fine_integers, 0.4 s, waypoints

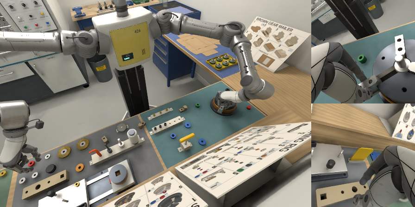R 474 -614 169, 0 1 -100, 71 -70 0, 10, tips 16 33 135, 17 71 136, 7 47 81, -11 43 71. L 599 319 80, -2 0 -100, 88 47 -1, 3, tips 16 -37 134, 17 -65 135, 7 -49 68, -11 -47 60. Camera 897 -240 732, -60 27 -75, 47 88 -6
47387,-61421,16932,-28949,-12048,-111,1027,1557,3262,13452,1684,7124,13569,669,4694,8055,-1088,4342,7110,59911,31933,7957,-16143,-26792,140,332,1639,-3742,13409,1727,-6512,13538,719,-4875,6753,-1118,-4702,6016

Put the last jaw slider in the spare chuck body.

47370,-61403,16950,-28952,-12051,-113,1061,1566,3263,13456,1664,7157,13569,663,4685,8054,-1090,4341,7119,59642,32571,7982,-16143,-26791,144,0,1739,-4141,13309,1827,-6111,13438,715,-4877,6743,-1117,-4710,6018
